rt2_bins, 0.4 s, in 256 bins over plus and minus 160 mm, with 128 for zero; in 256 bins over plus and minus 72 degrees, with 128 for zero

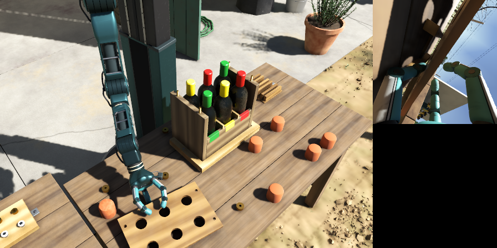R 354 466 58, 36 91 -20, 7 18 98, 41, tips 0 -29 153, 25 14 152, -24 14 152. Base. Camera 710 895 1037, -54 -44 -72, -63 77 0

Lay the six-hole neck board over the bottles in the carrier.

0 128 127 130 133 126 128 196 128 128 128 126 126 129 131 126 128 128 128 128
